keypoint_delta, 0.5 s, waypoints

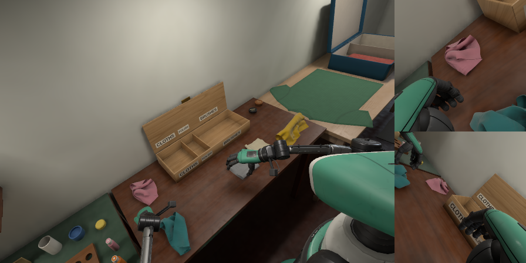R 75 758 575, -34 94 10, -90 -35 25, 79, tips 15 -1 124, 21 94 125, 4 94 125, -13 95 122, -28 95 107. L -320 838 400, -2 100 2, 63 2 -77, 60, tips 15 -10 125, 21 -85 125, 4 -85 125, -12 -85 122, -28 -87 109. Base. Camera 1692, -10 65 75, 99 15 0

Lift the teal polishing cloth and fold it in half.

R500500500504502499496499501t500501500i500500500m500500500r500500500l501500500 L504537502505499494500501501t500501500i499500500m500499500r500499500l500500500 B500500500
